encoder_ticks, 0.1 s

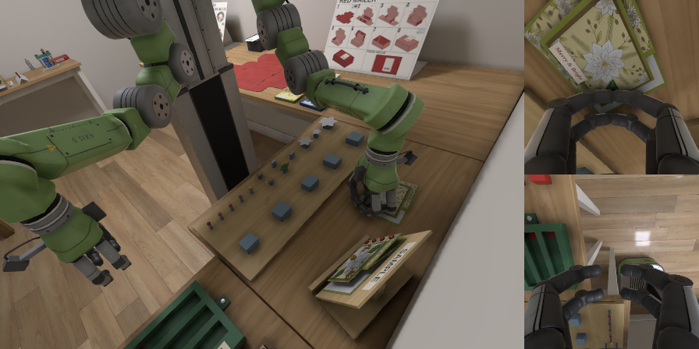R joints 56 -26 94 44 120 149 -117, 300 -515 910, 0 4 -100, -100 -1 0, 22, tips 18 -19 131, 18 19 130, -18 19 131, -18 -19 130. L joints -23 32 14 54 50 -126 -141, 572 -35 805, -4 -8 -100, 87 -49 0, 0, tips 19 7 130, 18 -5 131, -18 -6 131, -18 6 131. Torso joints 680. Base. Camera 731 -429 1312, -60 43 -67, 70 69 -18
2688,1747,3115,2550,3417,3743,717,22,18,-19,131,18,19,130,-18,19,131,-18,-19,130,1786,2415,2212,2663,2611,614,447,0,19,7,130,18,-5,131,-18,-6,131,-18,6,131,680,0,0,2048

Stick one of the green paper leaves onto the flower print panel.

2686,1749,3114,2549,3416,3743,718,22,18,-20,131,18,19,130,-18,19,130,-18,-19,130,1787,2421,2200,2656,2599,635,433,0,19,5,129,18,-1,129,-18,-2,129,-18,1,129,680,0,0,2048
